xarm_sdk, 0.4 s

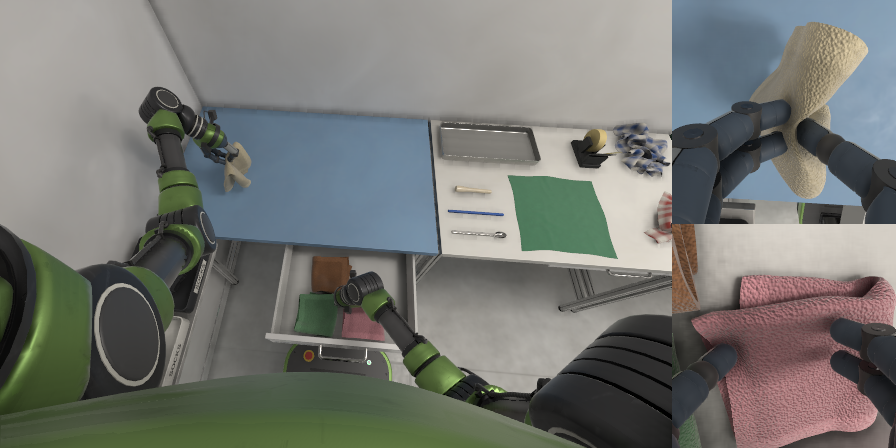R 300 -45 699, 0 -29 -96, 1 -96 29, 60, tips 0 -40 146, 12 37 147, -12 38 147. L 654 412 969, 17 0 -98, 1 -100 0, 1, tips 0 15 144, 12 -4 146, -12 -3 145. Base. Head 6 63. Camera 96 8 1692, 45 4 -89, 10 -99 0
right.set_servo_cartesian([300.0, -44.5, 698.6, 163.3, 0.0, 0.4])
right.set_gripper_position(407)
right.move_thumb(0.0, -39.8, 146.0)
right.move_index(11.5, 37.4, 146.8)
right.move_middle(-11.5, 37.9, 146.8)
left.set_servo_cartesian([654.4, 411.6, 969.4, 180.0, -10.0, 0.6])
left.set_gripper_position(10)
left.move_thumb(0.0, 14.7, 143.9)
left.move_index(11.5, -4.2, 145.5)
left.move_middle(-11.5, -3.4, 145.2)
base.move(0.0, 0.0, 0.0)
head.move(5.8, 63.0)

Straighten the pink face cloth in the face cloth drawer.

right.set_servo_cartesian([301.6, -59.6, 697.0, 163.0, 0.1, 0.3])
right.set_gripper_position(416)
right.move_thumb(0.0, -40.3, 146.3)
right.move_index(11.5, 37.8, 146.8)
right.move_middle(-11.5, 38.3, 146.9)
left.set_servo_cartesian([654.6, 411.4, 969.4, 179.9, -10.0, 0.7])
left.set_gripper_position(0)
left.move_thumb(0.0, -14.0, 127.8)
left.move_index(11.5, 18.7, 132.8)
left.move_middle(-11.5, 18.6, 133.1)
base.move(-0.1, 0.0, 0.0)
head.move(5.9, 63.0)
